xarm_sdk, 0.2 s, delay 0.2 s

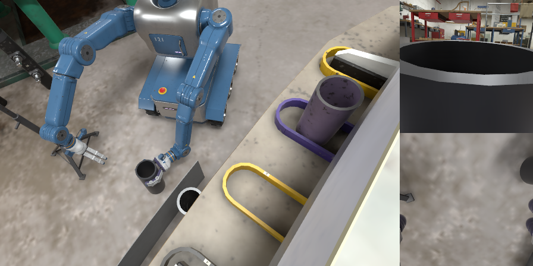R 688 -275 346, 0 0 -100, 8 100 0, 126, tips 0 -75 146, 12 74 147, -12 74 147. L 702 -40 228, 81 -57 13, -58 -82 0, 75, tips 0 49 145, 12 -43 146, -12 -42 145. Camera 899 436 1259, -41 -23 -88, -25 96 -13
right.set_servo_cartesian([687.7, -274.7, 345.6, -179.9, -0.2, 175.3])
right.set_gripper_position(850)
right.move_thumb(0.0, -74.9, 145.6)
right.move_index(11.5, 73.6, 146.7)
right.move_middle(-11.5, 73.6, 146.7)
left.set_servo_cartesian([702.4, -40.0, 227.6, 1.6, -82.5, 143.2])
left.set_gripper_position(504)
left.move_thumb(0.0, 49.4, 144.7)
left.move_index(11.5, -42.6, 145.7)
left.move_middle(-11.5, -42.3, 145.4)

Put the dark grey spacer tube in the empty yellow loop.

right.set_servo_cartesian([687.1, -274.7, 346.8, -179.9, -0.1, 175.3])
left.set_servo_cartesian([703.0, -39.6, 248.7, 1.4, -81.9, 143.3])
left.set_gripper_position(406)
left.move_thumb(0.0, 21.3, 142.5)
left.move_index(11.5, -24.0, 144.9)
left.move_middle(-11.5, -25.1, 144.6)
